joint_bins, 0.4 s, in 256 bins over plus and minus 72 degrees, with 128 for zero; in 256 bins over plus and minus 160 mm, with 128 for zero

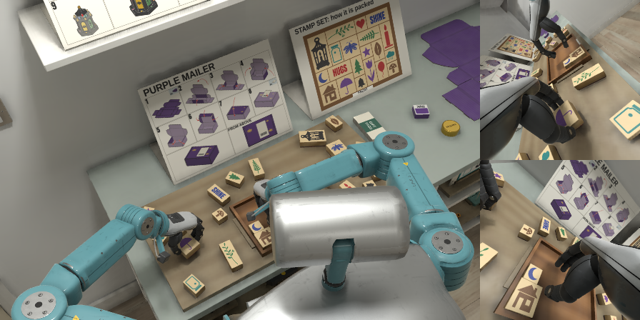R joints 92 22 -85 119 51 -101 95, 466 -42 88, -7 -1 -100, 99 -8 -7, 40, tips 15 19 124, 21 74 126, 4 74 125. L joints 111 58 -110 114 101 -42 -19, 475 174 72, 0 1 -100, -38 93 1, 43, tips 14 -17 124, 21 -75 125, 4 -75 125. Torso joints 230. Base. Camera -226 267 1182, 61 -22 -76, -39 -92 -5

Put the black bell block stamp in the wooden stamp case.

149 146 104 139 143 121 180 107 128 128 128 128 128 128 128 128 128 131 109 130 130 124 129 144 75 128 128 128 128 128 128 128 128 128 129 128 128 128
